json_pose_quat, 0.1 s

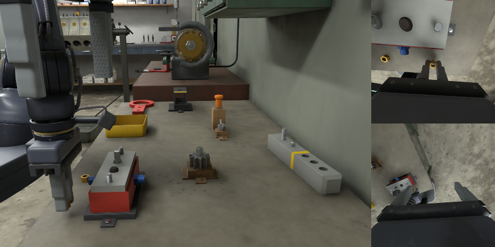R 530 -252 273, 0 0 -100, 0 -100 0, 110. L 387 -114 30, 0 0 -100, 29 -96 0, 16. Camera 721 -527 313, -25 93 -28, 97 26 -1
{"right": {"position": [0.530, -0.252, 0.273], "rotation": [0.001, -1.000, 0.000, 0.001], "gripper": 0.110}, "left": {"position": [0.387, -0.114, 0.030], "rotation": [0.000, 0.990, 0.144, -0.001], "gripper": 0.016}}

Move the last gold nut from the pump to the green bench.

{"right": {"rotation": [0.000, -1.000, 0.000, 0.000]}, "left": {"position": [0.387, -0.115, 0.016], "rotation": [-0.001, 0.994, 0.112, -0.001], "gripper": 0.000}}
